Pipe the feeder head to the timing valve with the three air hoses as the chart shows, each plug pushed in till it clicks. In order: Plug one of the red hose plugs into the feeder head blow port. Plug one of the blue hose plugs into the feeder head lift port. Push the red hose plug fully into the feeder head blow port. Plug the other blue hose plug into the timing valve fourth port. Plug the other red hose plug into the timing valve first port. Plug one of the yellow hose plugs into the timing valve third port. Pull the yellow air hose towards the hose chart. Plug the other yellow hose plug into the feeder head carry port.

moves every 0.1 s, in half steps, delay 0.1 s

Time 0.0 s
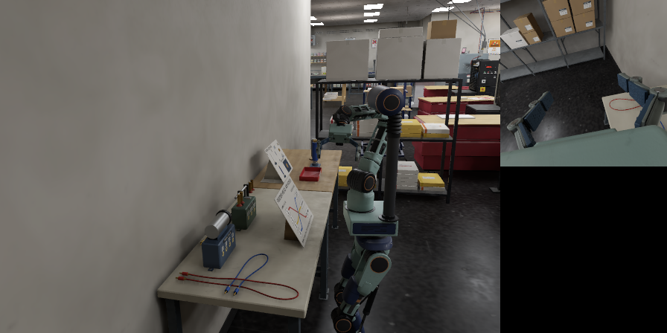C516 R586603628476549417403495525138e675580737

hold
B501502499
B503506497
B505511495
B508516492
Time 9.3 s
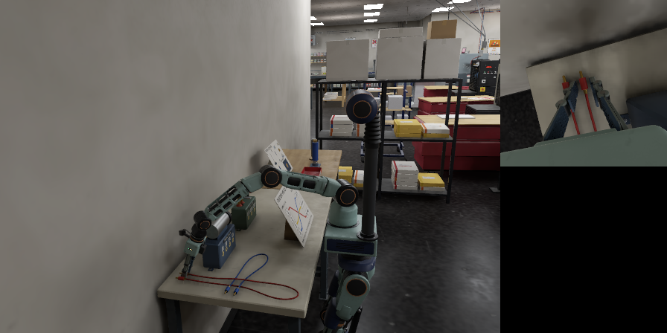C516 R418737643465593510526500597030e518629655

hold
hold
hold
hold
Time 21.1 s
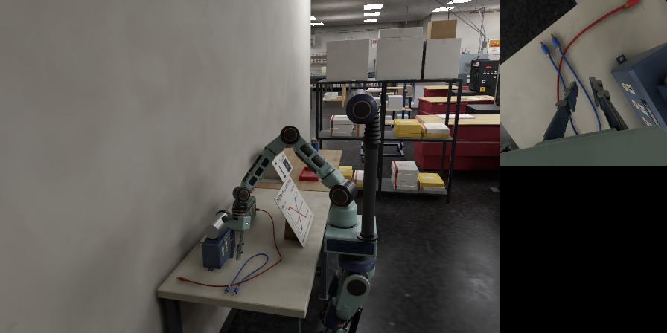C516 R474719644485596474415501553030e543595695

R483504393497476503500
R485518405497478503500
R490536424497482503500
R494538452498488502500
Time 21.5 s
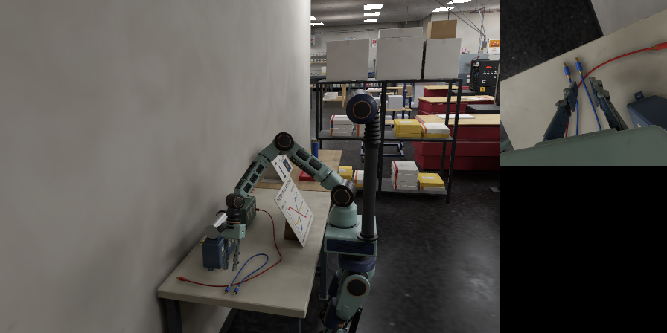C516 R471721621489595470407501536030e534602686

R498520480
hold
R500498502
hold
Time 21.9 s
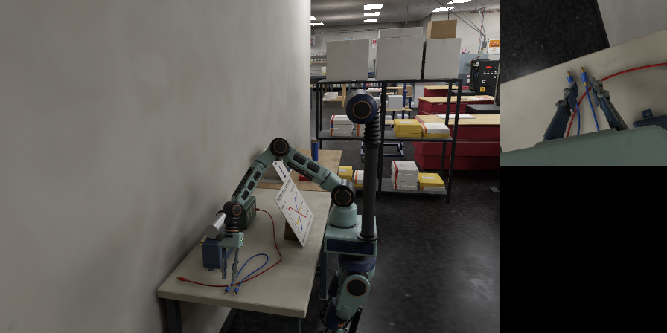C516 R470726615490595469405500531030e530606683

hold
R495518489498502500500
R492536481498504500500
R492544483500504500500
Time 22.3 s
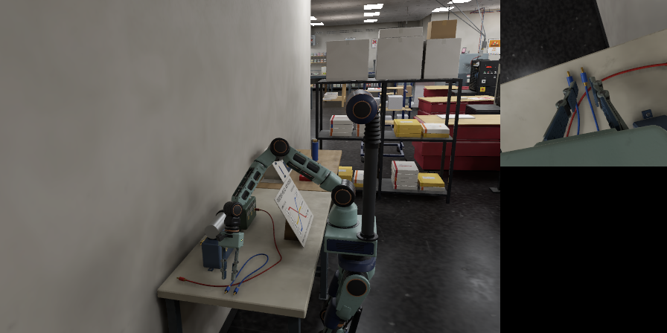C516 R469727614490594468405500531030e529607682

R494540491
R497530497500502500500
R500522500
R500510500
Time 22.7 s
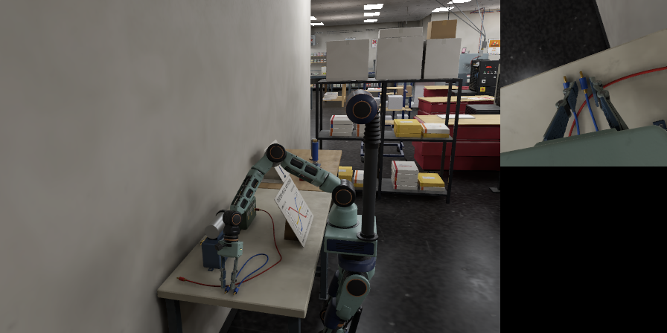C516 R468736611490594469406501533030e525612679

hold
hold
R500502500500500500470
hold
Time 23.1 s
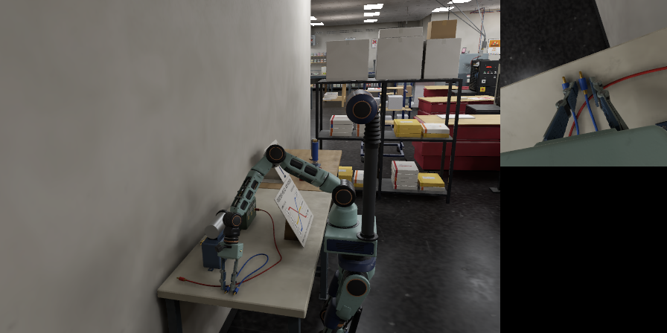C516 R468737611489594469406500534030e525613679

hold
hold
hold
hold
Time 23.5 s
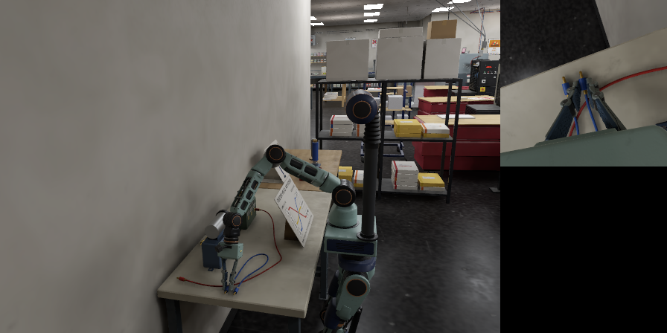C516 R468737611489594469406500534015e525613679

hold
hold
R501468506500504500500
R503434514500508500500
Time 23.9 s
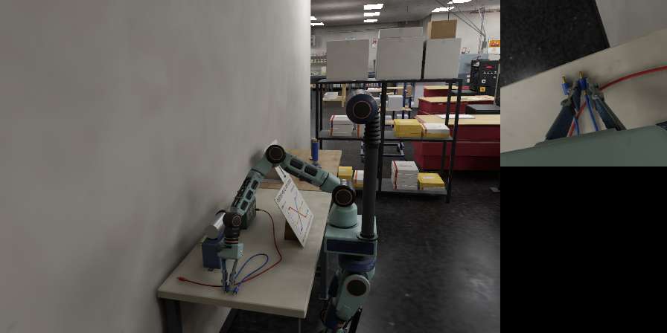C516 R468736611489594469406501534015e525613679

R506412529500516500500
R508412545498524500500
R510422557496530501500
R512432565498536500500
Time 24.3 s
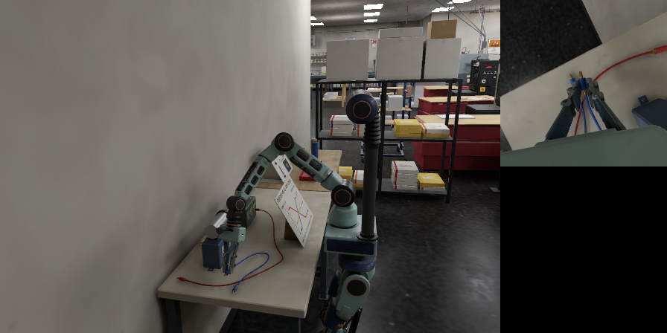C516 R470718619483594470412500548015e535600682

R515444568498538500500
R515454570498538500500
R515462570500536498500
R516468572502536498500
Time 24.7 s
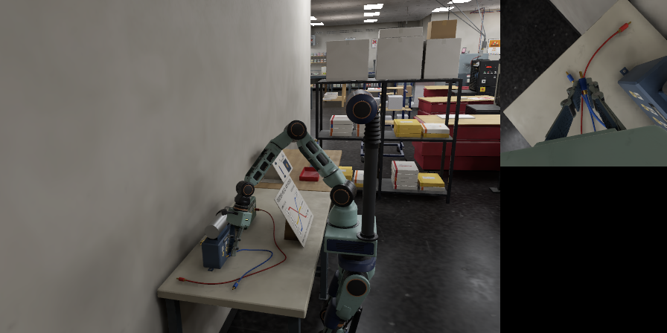C516 R473706634474593474429500571015e550586686

R516474574502536498500
R517480580502538498500
R520490582502538498500
R519498586503538497500
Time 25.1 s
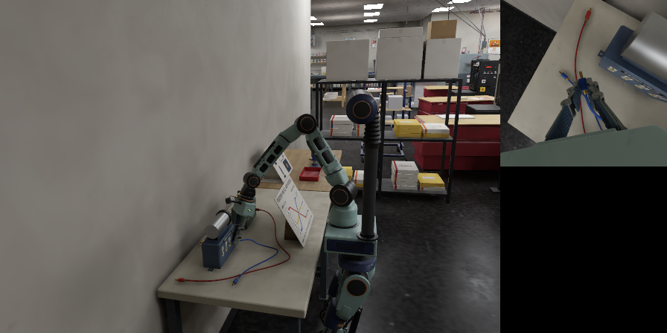C516 R477700651469593482452501588015e561579685

R518506590503536495500
R518514594503536493500
R517524599502536491500
R517534597502534491500e488510521
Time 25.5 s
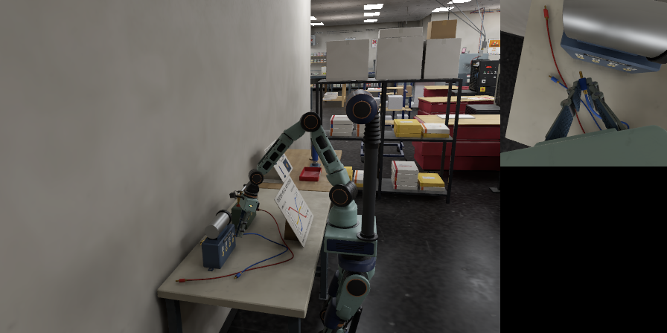C516 R481703672469595492478501598015e567576685

R515540597502530491500
R515542599502528491500
R515542599502526491500
R513542596501522494500
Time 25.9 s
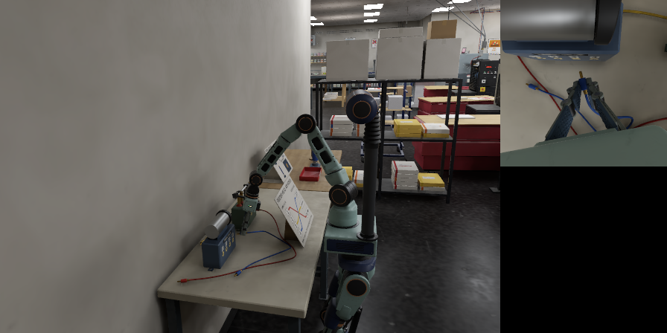C516 R484711694475597499501501600015e563579691

R515542597501520494500
R516538601501518496500
R517532599502514498500
R520526600502512502500
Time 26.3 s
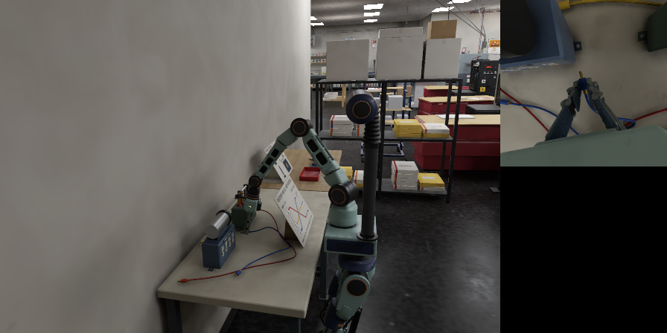C516 R488720715479598502515501599015e559584700

R524518601501510504500
R528514602501510504500
R528508602501508506500
R530502602503506505500
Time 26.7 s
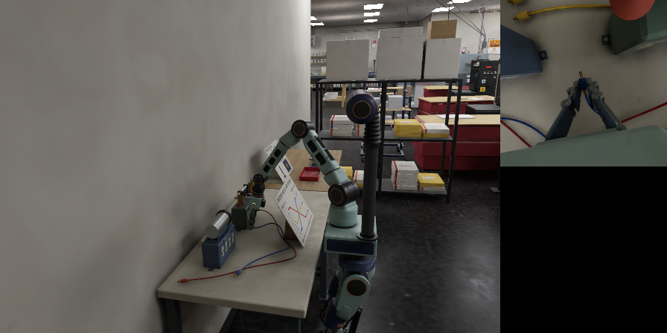C516 R493725738477597504523501597015e562589712

R532498601504506507500
R531496598502504510500
R525496587502504510500
R522498571502502508500
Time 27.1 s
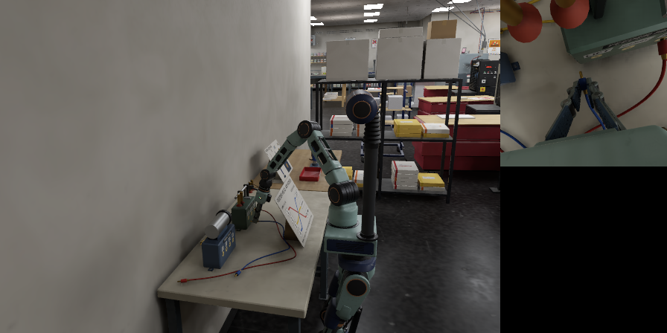C516 R500724760472596507526501597015e571592723

R510498539503502505500
hold
hold
hold
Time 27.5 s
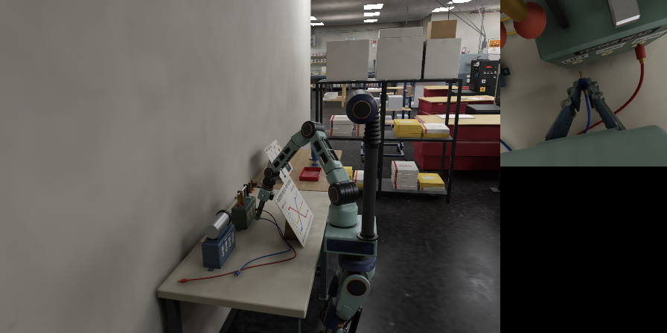C516 R502724767468595509527500596015e576594728

R488498503500498498500
R477496505
R475498506
R481500506
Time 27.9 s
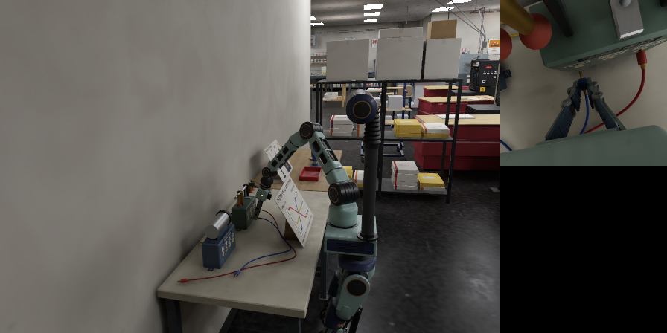C516 R499723768469595508526500596015e574595728

R481500506
R479498507500500502500
R477498505503500503500
R473496506504500507500
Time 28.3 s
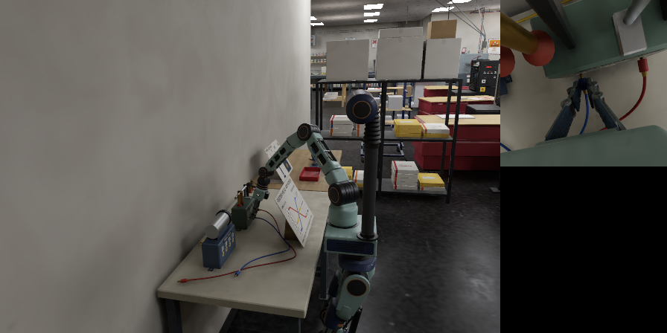C516 R496724769470595508527500596015e571597728

R473494506504498507500
R475496506504498509500
R471496508
R469496507504500507500
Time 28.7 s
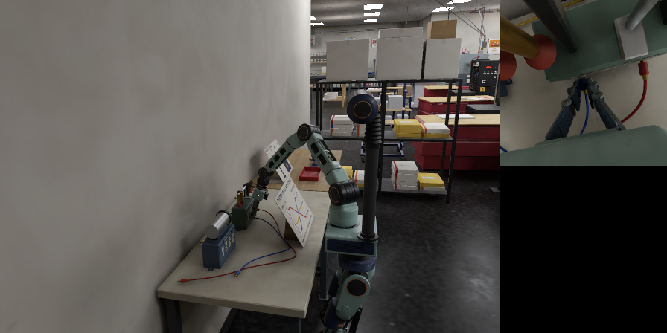C516 R495724769469595509526500596015e571598728

R469496507504500507500
hold
hold
hold
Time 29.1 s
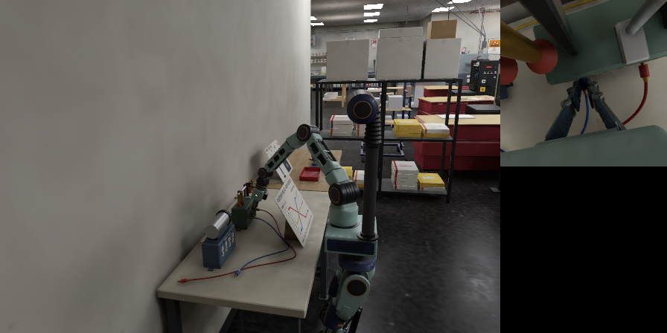C516 R493724770468594509527499596015e570598728

hold
R490496502500500502500
R503496497497500497500
R505498497
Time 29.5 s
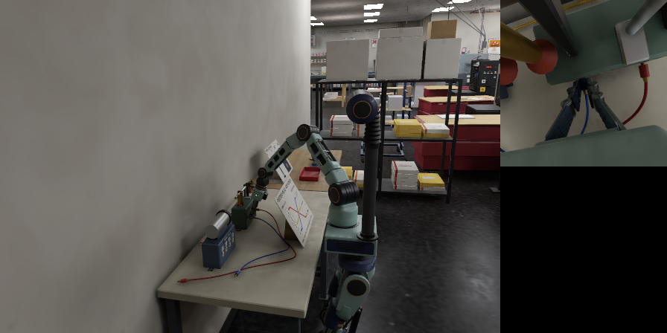C516 R493724770469595509527500596015e570598728

R505498497
hold
hold
R505498497498500498515
hold
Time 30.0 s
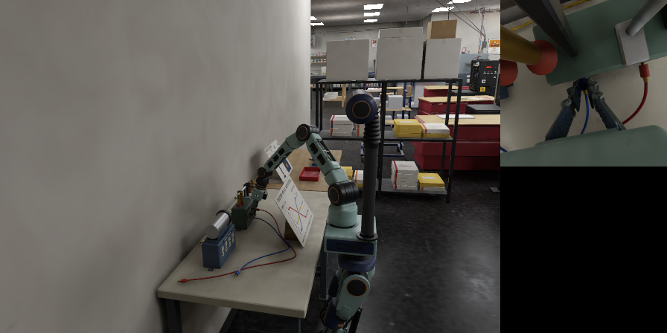C516 R493724770469595509527500596015e570598728

hold
hold
hold
hold
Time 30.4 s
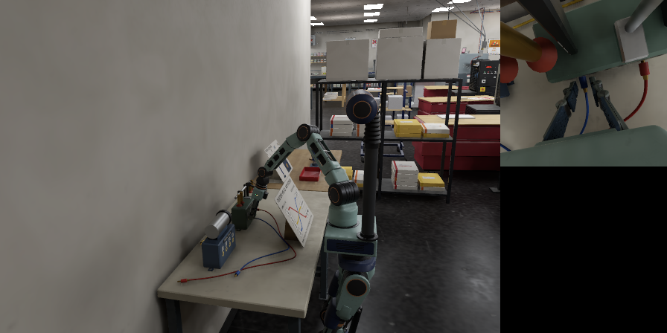C516 R494723769470595508527501596030e571598729

R504490501
R508474500
R515464513e526486498
R525460538500500498500e532492507
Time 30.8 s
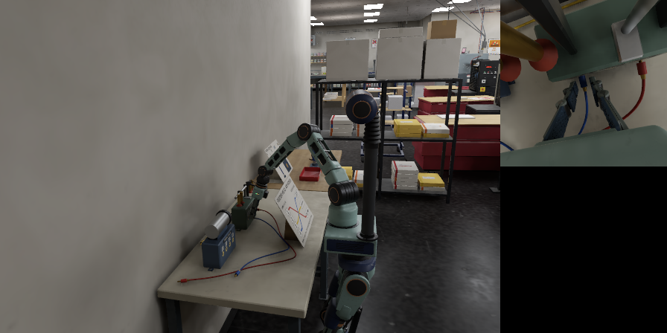C516 R495721769470595508527501596030e572596728

R528470562e529506518
R524486575e523520530
R524500581e518530537
R526504584e519534539
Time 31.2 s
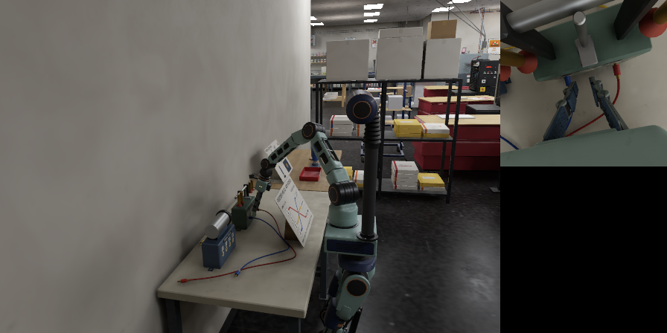C516 R500715781471595508527501596030e578597731

R524504575502500502500
R519504561503500503500
R513504540
hold
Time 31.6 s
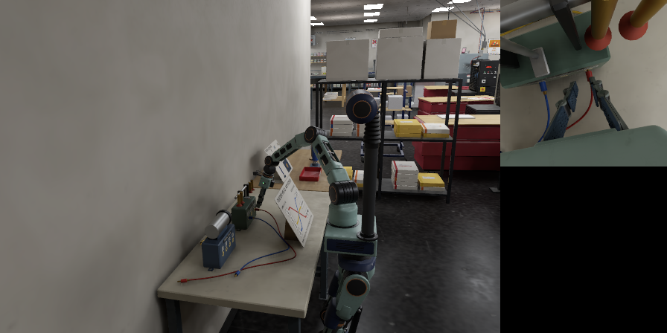C516 R506715798470595508527501596030e582604739

R500500502
hold
hold
R496516501501502504500
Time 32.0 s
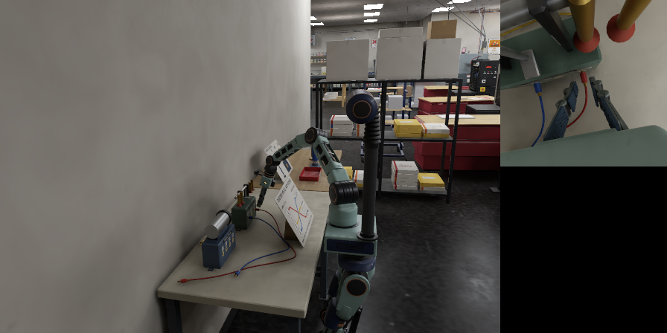C516 R507716800469595508527500596030e582605740

R492530502502502508500
R490532502501502506500
R493526504503502503500
R494520501
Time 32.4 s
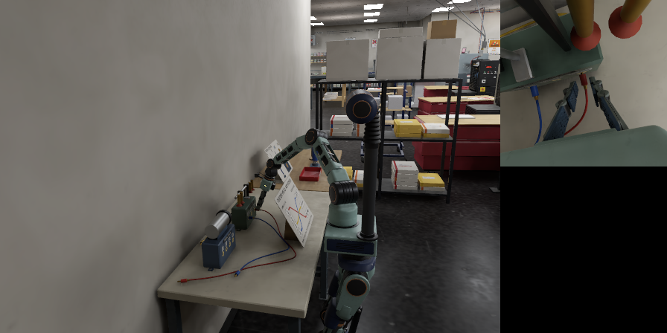C516 R505721800466594509528501596030e582607742

R496516501
R496508501
hold
hold
